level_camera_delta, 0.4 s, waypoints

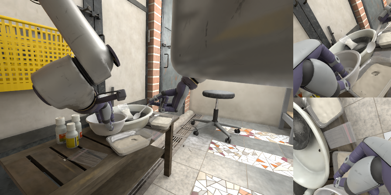R 25 127 547, -97 21 10, 22 95 20, 0, tips 17 43 137, 23 54 138, 5 33 81, -11 28 71. L -118 178 434, 15 91 38, 20 35 -92, 0, tips 17 -43 136, 23 -59 138, 6 -56 136, -12 -58 134. Camera 739, 0 19 98, 100 -1 0

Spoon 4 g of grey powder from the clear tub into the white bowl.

R531566530471530496500t506520492i499481491m500499498r500500501 L510482595502450502500t499476490i498519491m500506496r500504499
